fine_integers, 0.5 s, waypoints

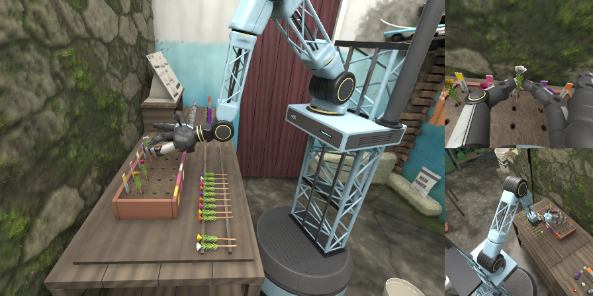R 806 -34 178, 91 -28 -30, -27 -96 7, 10, tips 0 -18 176, 30 118 163, 0 15 178, -30 116 164. Camera 812 753 553, -31 -84 -44, -94 33 4
80626,-3385,17816,23498,-2648,17125,1006,0,-1816,17557,3034,11765,16319,0,1520,17796,-3034,11591,16377

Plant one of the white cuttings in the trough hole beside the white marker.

80509,-3351,16185,23658,-2857,17385,0,0,-1663,17478,3034,11951,16227,0,1265,17716,-3034,11605,16369
